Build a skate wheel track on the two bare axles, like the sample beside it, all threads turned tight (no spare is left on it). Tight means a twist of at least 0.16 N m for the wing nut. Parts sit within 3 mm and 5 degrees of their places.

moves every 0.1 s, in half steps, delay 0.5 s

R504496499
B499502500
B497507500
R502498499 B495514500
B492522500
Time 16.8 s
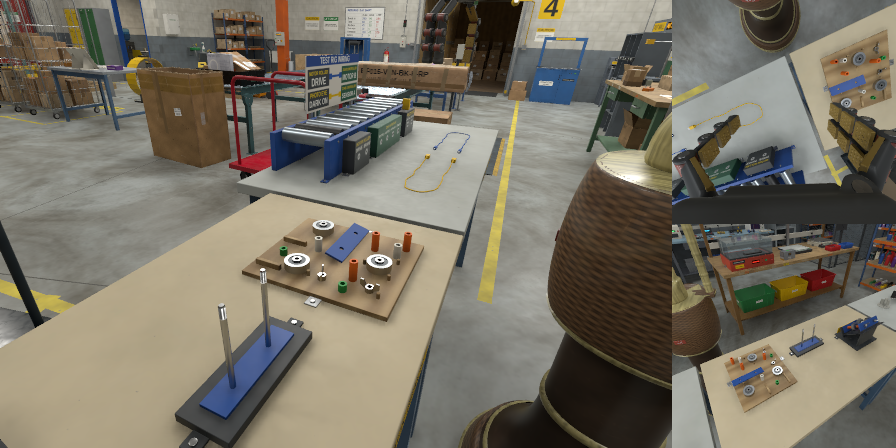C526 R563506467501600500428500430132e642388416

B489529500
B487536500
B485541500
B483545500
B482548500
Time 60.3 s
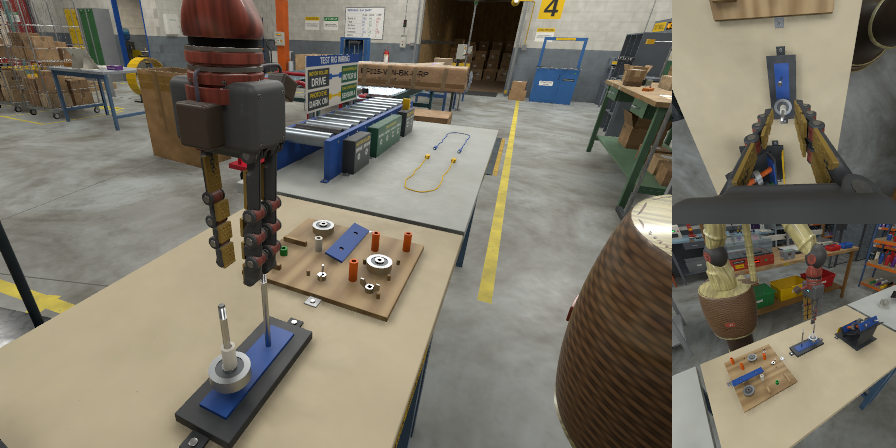C526 R479549337499600500590501457038e561413336

R566530583
R566534583
R566536583
R566536581
R566538581
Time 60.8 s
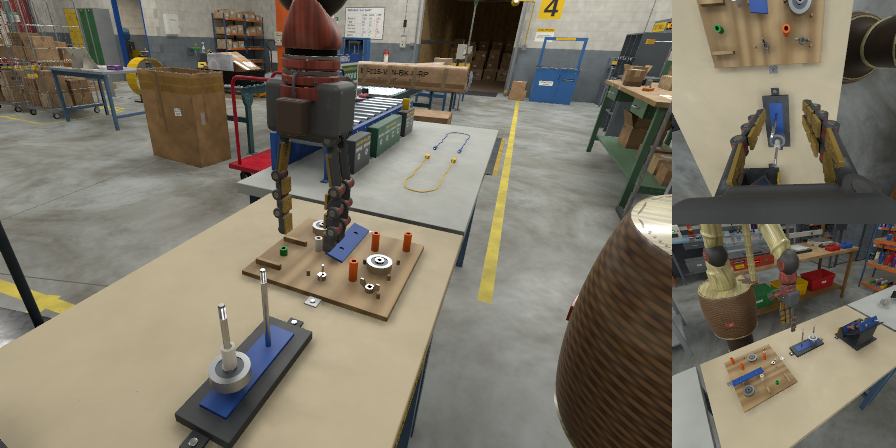C526 R496552360499600499590500457060e570408347

R564538581
R563540578502500499500
R552544565
R538546548
R521554527
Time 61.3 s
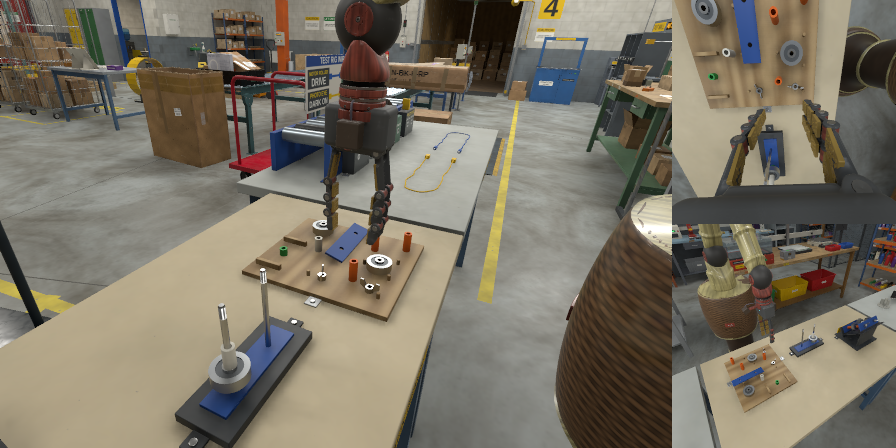C526 R512561381499600499590500457060e573409357

R511554512
R503544503
R502530501
R502512501
hold
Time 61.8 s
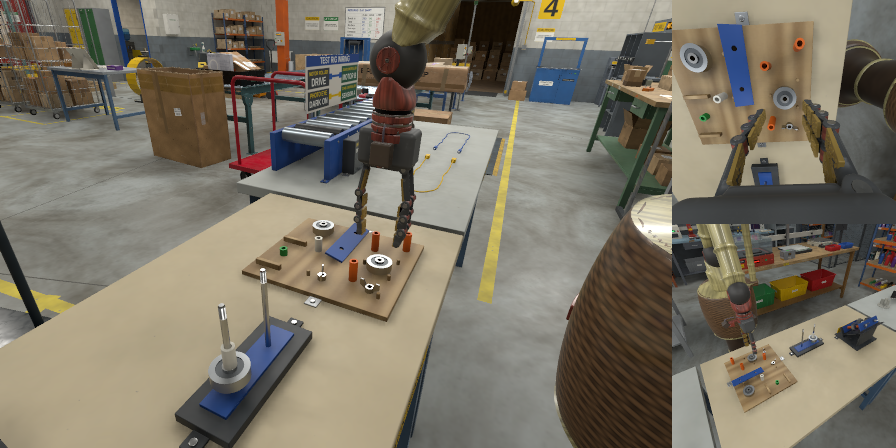C526 R524573397500600499590500457060e574414369

hold
hold
hold
hold
hold
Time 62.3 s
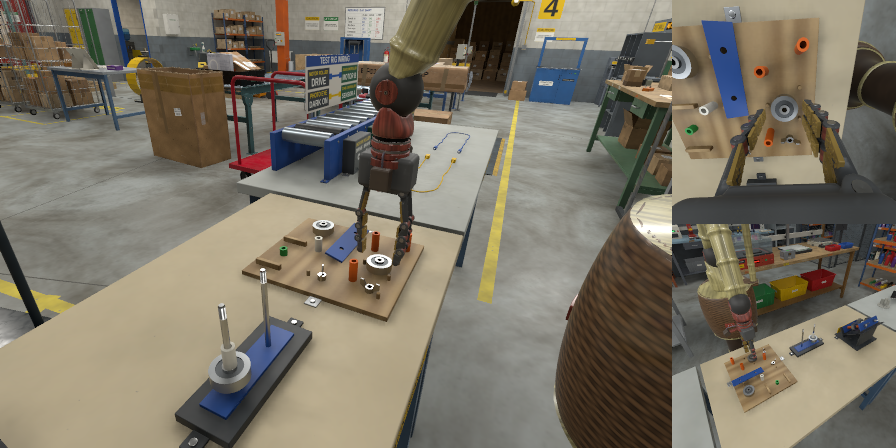C526 R525582398500600500590500457060e569420373

R504508499
R504518499
R504522501
R502518501500500500480
R504512499
R504504499
hold
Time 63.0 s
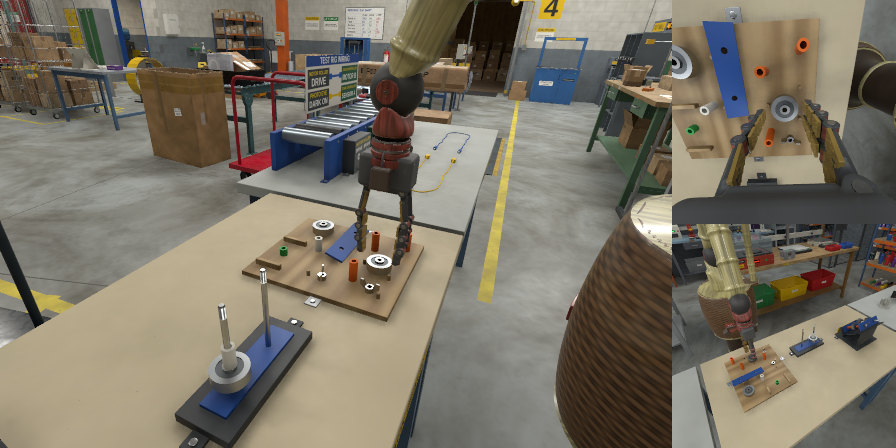C526 R525583398500600500590500457060e568422373

hold
hold
hold
hold
hold
